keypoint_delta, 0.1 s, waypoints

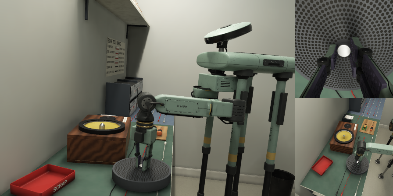R 6 401 915, 0 100 0, 88 0 -48, 22. Base. Camera 462, 1 15 99, 100 -7 0

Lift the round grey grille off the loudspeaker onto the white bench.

R500501500507499496493499504 B500500500
